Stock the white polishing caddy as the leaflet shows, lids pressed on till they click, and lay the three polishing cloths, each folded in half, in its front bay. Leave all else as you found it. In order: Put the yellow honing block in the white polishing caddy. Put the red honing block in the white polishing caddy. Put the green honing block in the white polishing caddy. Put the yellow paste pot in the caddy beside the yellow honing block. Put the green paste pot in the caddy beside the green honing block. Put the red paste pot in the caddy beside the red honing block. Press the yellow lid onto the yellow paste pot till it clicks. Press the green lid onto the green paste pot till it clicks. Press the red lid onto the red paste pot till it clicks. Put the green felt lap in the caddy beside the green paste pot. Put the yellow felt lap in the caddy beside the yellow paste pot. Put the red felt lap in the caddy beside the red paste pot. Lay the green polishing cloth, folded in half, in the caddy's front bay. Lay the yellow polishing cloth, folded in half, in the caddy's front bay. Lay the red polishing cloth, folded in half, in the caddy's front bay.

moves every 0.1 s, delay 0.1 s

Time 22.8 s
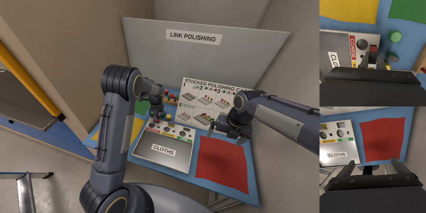C547 R567627318500600500594500467110e573534247 L495664378500600500532500595021e474554322

L499505499
L500505499
L500505500
L500505500
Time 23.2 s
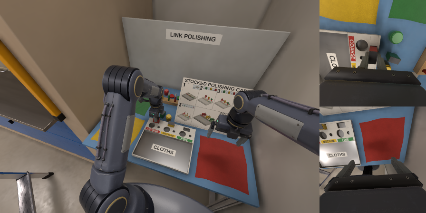C547 R567627318500600500594500467110e573534247 L495666378500600500533500595021e475555323

L499504499
L499504499
L500504499
L500505499
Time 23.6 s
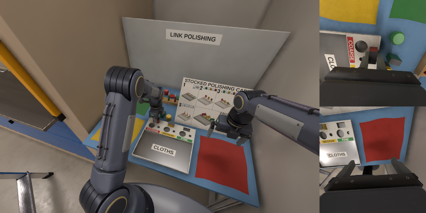C547 R567627318500600500594500467110e573534247 L495668378500600500532500595021e475556324

L500505499
hold
L500501499
L500499499
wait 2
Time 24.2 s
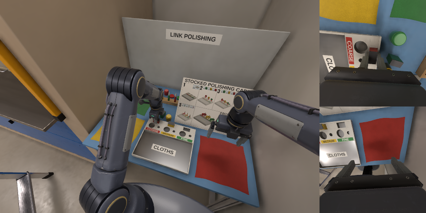C547 R567627318500600500594500467110e573534247 L495670378500600500533500595021e476557325

hold
hold
hold
L500499499500500500513
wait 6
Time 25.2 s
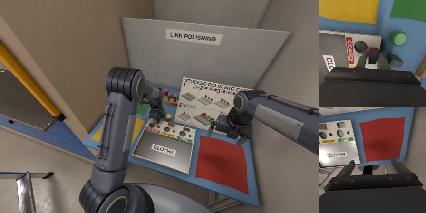C547 R567627318500600500594500467110e573534247 L495670378500600500532500595034e476557325

L499496499
L499490499500500500503
L500483499
L501478501500501500505
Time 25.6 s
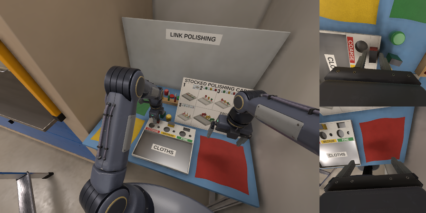C547 R567627318500600500594500467110e573534247 L495669378500600500533500595037e475556324

L505476507500503500500
L509479514500506501505
L514489520500509501500
L517497524500512500505
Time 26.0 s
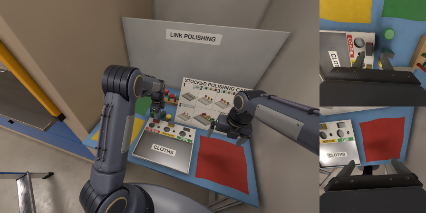C547 R567627318500600500594500467110e573534247 L498659382500600500538500592047e475554322

L518501526500513500500
L516503524500512500500
L512509517500508500500
L507513510
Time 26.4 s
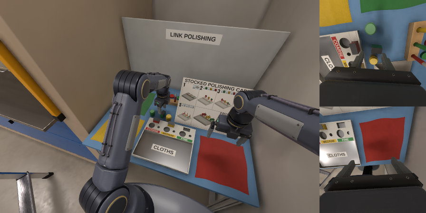C547 R567627318500600500594500467110e573534247 L505660392500600499554501584052e479562328

L503512504501501500500
L501508501
hold
L500501499
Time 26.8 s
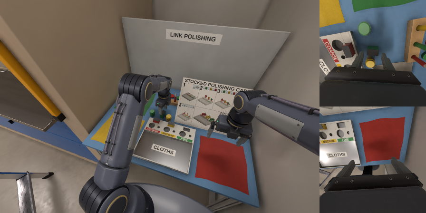C547 R567627318500600500594500467110e573534247 L506665394499600500555500584052e481566331

hold
hold
L500501499
L500503499
L500508499
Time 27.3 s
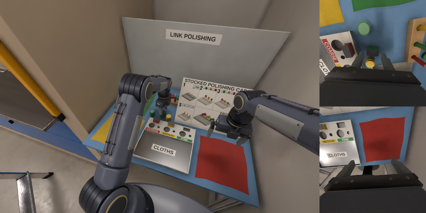C547 R567627318500600500594500467110e573534247 L506665394499600500555500584052e481566331

L500511499500500499500
L500513499
L499512499
L500509499
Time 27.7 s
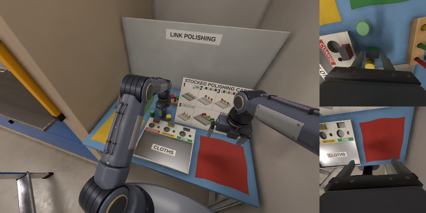C547 R567627318500600500594500467110e573534247 L506670394500600500555500584052e481568333

L500506499
hold
hold
hold
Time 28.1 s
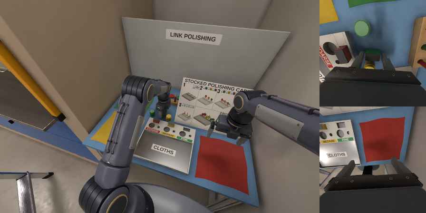C547 R567627318500600500594500467110e573534247 L506673394500600500555500584052e482570334

L500499499500500500460
L500499499500500500460
L500499499500500500460
L499499499500500500460
L499499499500500500490
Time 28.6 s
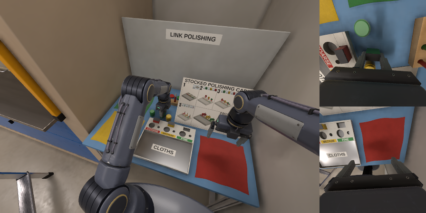C547 R567627318500600500594500467110e573534247 L506673394500600500555500584040e482570334

L499499499500500500490
L500499499500500500490
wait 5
L500496499
L499491499
L499482499
L500474499
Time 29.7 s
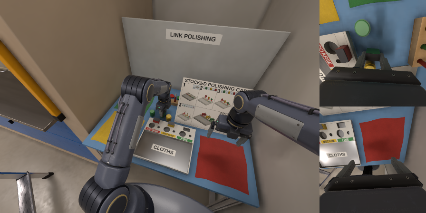C547 R567627318500600500594500467110e573534247 L506671394500600500555500584039e481569333

L501467499
L501465497
L503471493500504500500
L506478488500509500500
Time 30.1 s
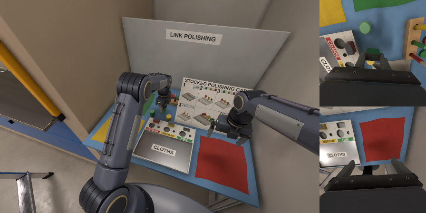C547 R567627318500600500594500467110e573534247 L506661394500600500555500584039e480563330

L509488484500513500500
L510493482500516500500
L511497480500518500500
L511498480500517500500
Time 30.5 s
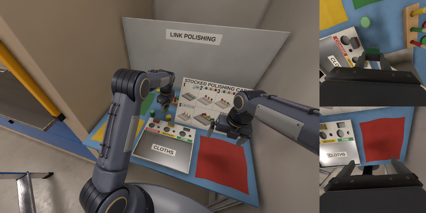C547 R567627318500600500594500467110e573534247 L510653388500600500569500573039e479558325

L513499478500518500500
L513499479500517500500
L514499479500518500500
L515500481500517500500
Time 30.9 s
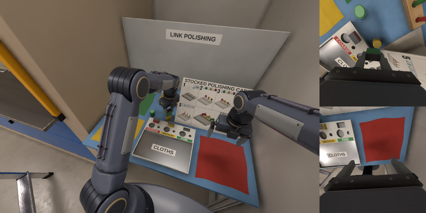C547 R567627318500600500594500467110e573534247 L515653380500600500585500553039e478555322

L515500483500517500500
L516500486500517500500
L517500487500517500500
L519501488500518500500
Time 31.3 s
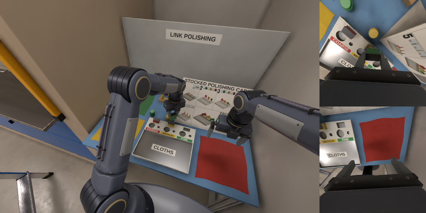C547 R567627318500600500594500467110e573534247 L520653374500600500594500534039e480554320

L519501489500518500500
L520501489500518500500
L520500489500517500500
L520500489500517499500
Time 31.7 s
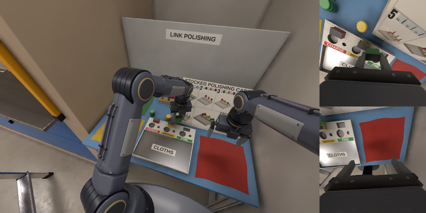C547 R567627318500600500594500467110e573534247 L529654369500600500600500505039e482555320

L518501490500517499500
L517502490500517500500
L516504491500516500500
L514507492500514500500
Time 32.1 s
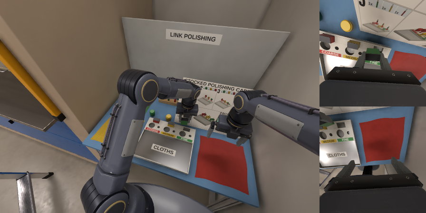C547 R567627318500600500594500467110e573534247 L537655364500600500598500481039e485556320

L510514494500508500500
L506519496500503500500
L502519498
L500512499
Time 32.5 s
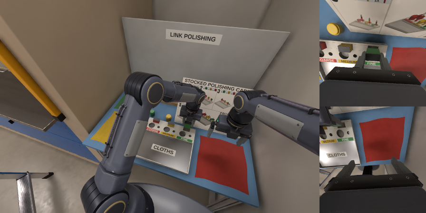C547 R567627318500600500594500467110e573534247 L542659362500600500595500468039e489560322

hold
hold
L499499499
hold
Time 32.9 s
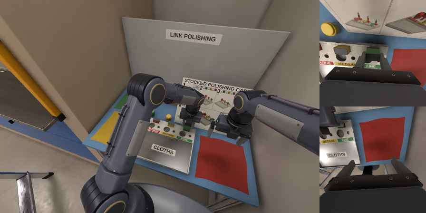C547 R567627318500600500594500467110e573534247 L542664362500600500595500468039e490561323

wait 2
L499500499
L499501498501501500500
L499502498
L499503498
L499504499
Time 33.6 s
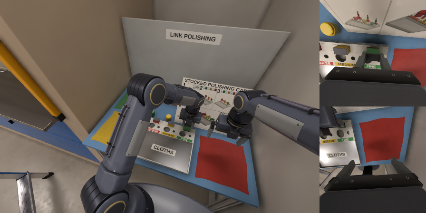C547 R567627318500600500594500467110e573534247 L542664362500600500594500467039e490561322

L499504500
L499504500
L499504499
L499505499
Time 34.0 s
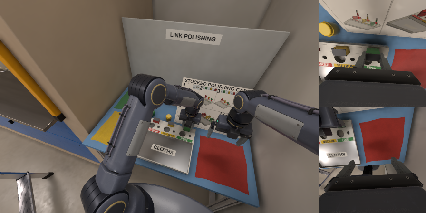C547 R567627318500600500594500467110e573534247 L542666362500600500594500467039e491562323

L500504499
L500504499
L500504499
L499504500
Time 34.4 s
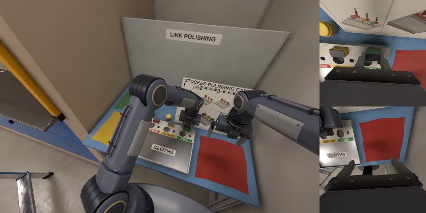C547 R567627318500600500594500467110e573534247 L542668361500600500594500467039e491563324

L499504500
L499503500
hold
L499499499
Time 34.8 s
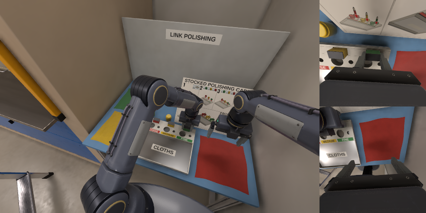C547 R567627318500600500594500467110e573534247 L542670362500600500594500467039e492563324

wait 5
L500499499500500500513
hold
hold
hold
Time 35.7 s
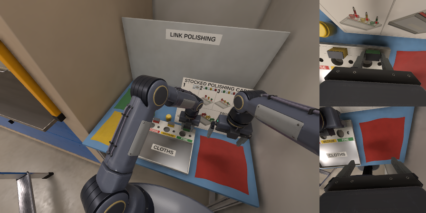C547 R567627318500600500594500467110e573534247 L542670362500600500594500467052e492563324

hold
L499496499
L499490499
L499482499
L497477501
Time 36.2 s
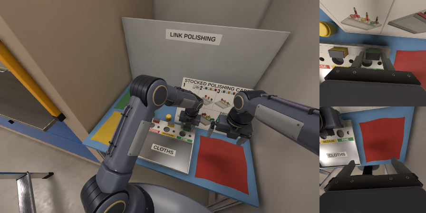C547 R567627318500600500594500467110e573534247 L542668361500600500594500467052e491563323

L491475503500502500500
L483477506500505500500
L475485509500508500500
L470493511499509500497
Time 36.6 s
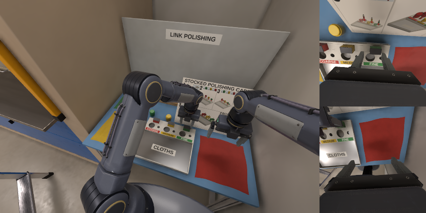C547 R567627318500600500594500467110e573534247 L538659363500600501593500464052e486558322

L468497512499510500500
L469498513500510500500
L471499515500511500500
L474499519500512500500
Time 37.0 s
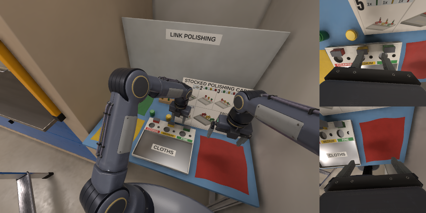C547 R567627318500600500594500467110e573534247 L526657368500600500587500451051e477556324

L479501525500513500500
L485502528500514500500
L490504527500515500500
L492507524500513500500
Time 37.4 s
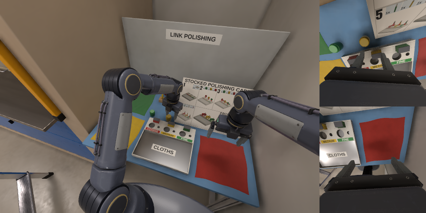C547 R567627318500600500594500467110e573534247 L518657377501600499578499438049e472559328

L495514517501508500500
L497517509
L499514503
L500509500
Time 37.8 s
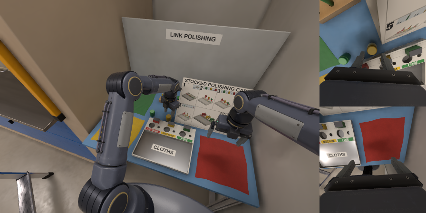C547 R567627318500600500594500467110e573534247 L515663386500600500568499427049e472565333

hold
hold
hold
L499501499
L499504499
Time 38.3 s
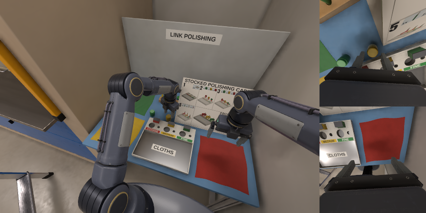C547 R567627318500600500594500467110e573534247 L515665386500600500568500427049e472567334

L500508499
L500511500
L500513500
L499513500500500501500
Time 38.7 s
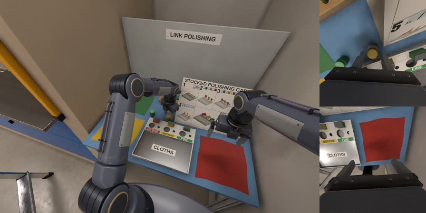C547 R567627318500600500594500467110e573534247 L515669386500600500568500427049e473568335

L500510499
L500506499
hold
hold
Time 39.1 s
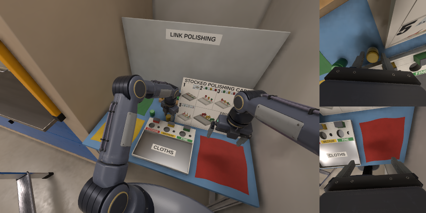C547 R567627318500600500594500467110e573534247 L515673386500600500568500427049e474570336

hold
L500499499500500500460
L500499499500500500460
L500499499500500500460
L499499499500500500460
